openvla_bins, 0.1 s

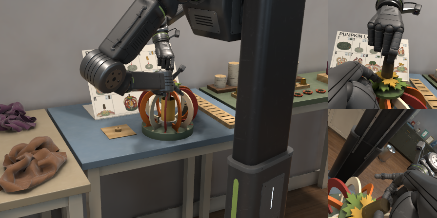R 16 -136 1623, -1 94 35, 29 33 -90, 9, tips 15 25 91, 15 55 91, 5 38 53, -9 36 47, -18 35 43. L 33 -77 1579, 51 36 78, 63 46 -63, 55, tips 13 7 104, 13 -86 105, 5 -36 62, -8 -33 56, -18 -33 50. Base. Camera 1472, 1 -94 -35

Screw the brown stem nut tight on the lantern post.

128 128 128 128 134 130 0 128 128 128 128 128 128 128 128 128 128 128 128 128 128 128 128 128 128 128 128 128 174 128 128 128 128 128 128 128 128 128 128 128 128 128 128 128 128 128 128
